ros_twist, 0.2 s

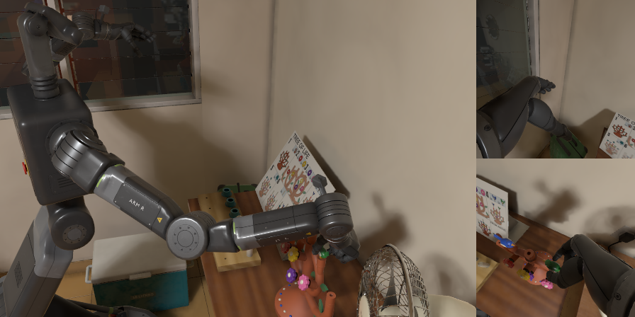R 475 -585 268, -14 46 -88, 95 -19 -26, 15, tips 15 24 124, 15 64 126, 7 44 64, -10 43 56, -22 41 51. L 384 332 576, 65 -39 -66, -70 -64 -31, 96, tips 15 12 123, 21 -106 124, 4 -106 125, -13 -107 122, -28 -104 102. Base. Camera -118 -1155 971, 45 75 -49, 86 -51 1

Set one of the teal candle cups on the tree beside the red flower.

right_twist: {linear: {x: 0.000, y: -0.003, z: 0.049}, angular: {x: 0.00, y: 0.00, z: 0.00}}
right_gripper: {position: 0.019}
right_thumb: {thumb_x: 0.000, thumb_y: 0.005, thumb_z: 0.000}
right_index: {index_x: 0.002, index_y: -0.004, index_z: 0.004}
right_middle: {middle_x: 0.000, middle_y: 0.002, middle_z: 0.023}
right_ring: {ring_x: 0.000, ring_y: -0.003, ring_z: 0.019}
right_little: {little_x: 0.005, little_y: -0.010, little_z: 0.022}
left_twist: {linear: {x: 0.001, y: -0.002, z: 0.000}, angular: {x: 0.00, y: 0.00, z: 0.00}}
left_gripper: {position: 0.096}
left_thumb: {thumb_x: 0.000, thumb_y: 0.000, thumb_z: 0.000}
left_index: {index_x: 0.000, index_y: 0.000, index_z: 0.000}
left_middle: {middle_x: 0.000, middle_y: 0.000, middle_z: 0.000}
left_ring: {ring_x: 0.000, ring_y: 0.000, ring_z: 0.000}
left_little: {little_x: 0.000, little_y: 0.000, little_z: 0.000}
cmd_vel: {linear: {x: 0.000, y: 0.000}, angular: {z: 0.00}}
